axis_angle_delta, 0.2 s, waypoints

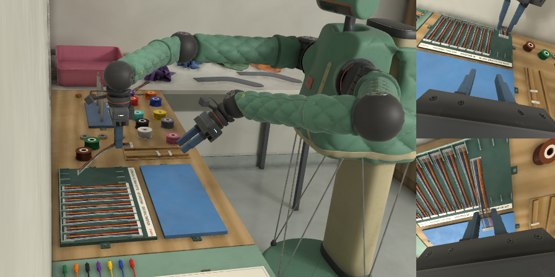R 900 214 921, -1 0 -100, 0 -100 0, 26. L 707 252 922, 77 0 -64, 0 -100 0, 44. Base. Camera 1077 1687 1545, -28 -89 -37, -96 26 9

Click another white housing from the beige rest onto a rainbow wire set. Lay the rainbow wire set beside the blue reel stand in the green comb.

right position: 3.2 0.1 -1.9; rotation: -0.01 -0.76 0.65 0.7; gripper: 0.1
left position: 0.0 0.2 0.0
base: 0.0 0.0 0.0
